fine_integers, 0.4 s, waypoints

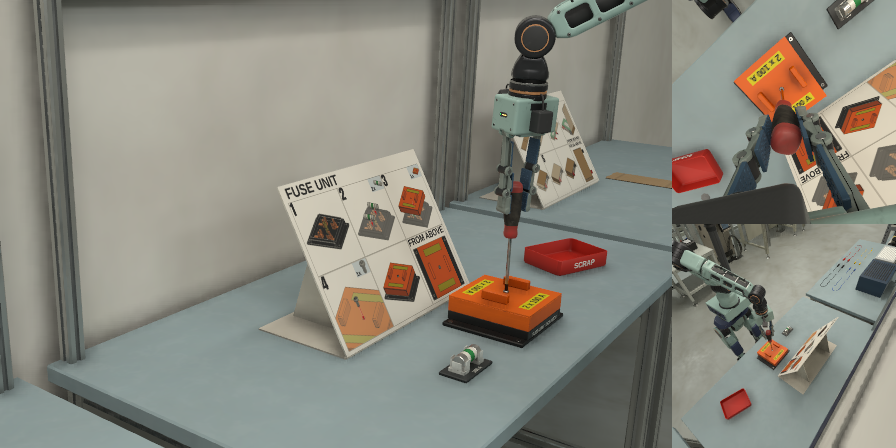R 453 -68 230, 4 0 -100, 40 92 2, 32. Base. Camera -148 1289 610, 56 -78 -29, -81 -59 2
45256,-6845,23020,6271,30370,149,3232,0,0,0

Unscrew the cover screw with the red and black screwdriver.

45187,-6942,23837,10845,29054,84,0,9,8,1
